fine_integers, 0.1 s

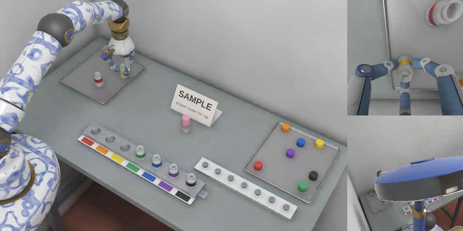R 674 86 41, 0 0 -100, 50 87 0, 28, tips 0 -22 147, 19 11 147, -19 11 146. Base. Camera -286 -795 1134, 57 39 -72, 56 -83 0
67438,8613,4090,-8069,-30331,-20,2813,0,-2167,14678,1935,1137,14668,-1907,1112,14643,0,0,0

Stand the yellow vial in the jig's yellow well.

67434,8610,4100,-8069,-30334,-23,1093,0,-1367,14278,935,537,14168,-907,512,14142,-2,-2,0
